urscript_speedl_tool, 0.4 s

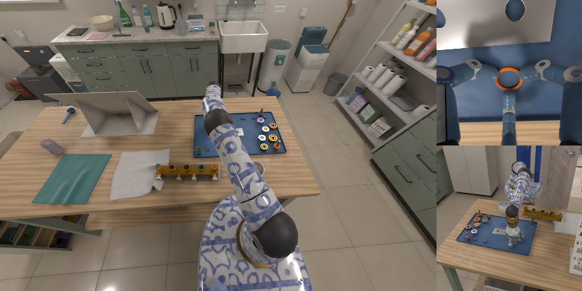R -24 705 666, -1 100 -1, -88 0 47, 32, tips 0 -25 132, 20 11 132, -21 12 132. Base. Head -4 54. Camera 1588, 0 81 59, 100 0 0

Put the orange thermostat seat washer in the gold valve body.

speedl(in_tool([0.003, 0.000, -0.030, 0.00, 0.00, 0.00]), a=5)
rq_move(225)
set_thumb([0.000, 0.003, -0.001])
set_index([0.000, 0.000, 0.000])
set_middle([0.000, 0.000, 0.000])
set_base([0.000, 0.000, 0.000])
set_head([0.00, 0.00])
